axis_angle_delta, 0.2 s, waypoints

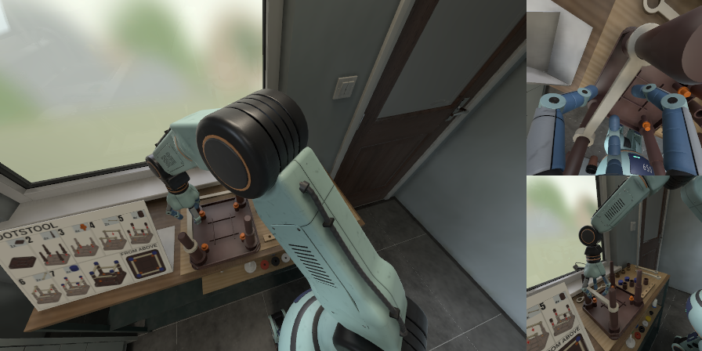R 431 342 164, -3 6 -100, -1 -100 -6, 56, tips 0 -35 147, 32 18 147, -31 18 147. Base. Camera 44 187 743, 63 -19 -75, -29 -96 0

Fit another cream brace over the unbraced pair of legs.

position: 0.0 0.0 0.3; gripper: 5.1; thumb: 0.0 0.3 0.0; index: -0.4 -0.2 0.0; middle: 0.4 -0.2 0.0
base: 0.0 0.0 0.0
